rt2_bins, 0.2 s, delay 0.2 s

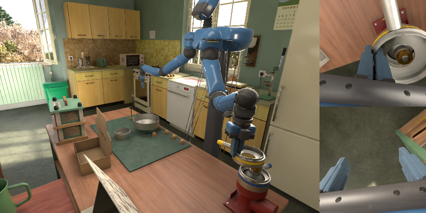R 469 -698 954, 0 0 -100, 0 100 0, 94. L 185 822 1042, 5 4 -100, -99 10 -5, 8. Base. Camera 576 1397 1453, -14 -93 -34, -99 14 2

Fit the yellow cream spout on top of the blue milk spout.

0 128 128 128 128 128 128 0 124 133 129 127 127 130 255 128 128 128
